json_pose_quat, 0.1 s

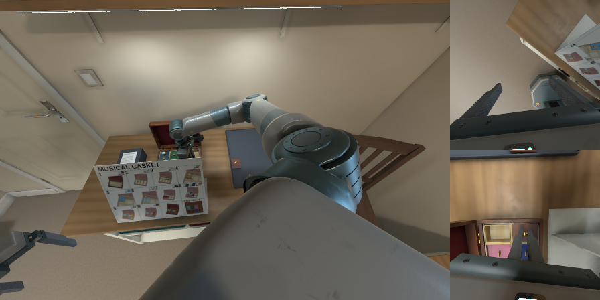R 536 -301 56, -8 -6 -100, -59 81 0, 12. L 529 288 190, 0 0 -100, 0 -100 0, 128. Base. Head -50 52. Camera 103 -59 769, 39 -47 -79, -77 -64 0
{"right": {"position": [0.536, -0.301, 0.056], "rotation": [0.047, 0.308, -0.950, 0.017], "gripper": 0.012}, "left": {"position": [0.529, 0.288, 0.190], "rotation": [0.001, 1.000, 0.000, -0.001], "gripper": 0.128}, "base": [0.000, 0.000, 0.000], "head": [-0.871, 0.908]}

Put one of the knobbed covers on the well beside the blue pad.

{"right": {"position": [0.537, -0.301, 0.054], "gripper": 0.000}}
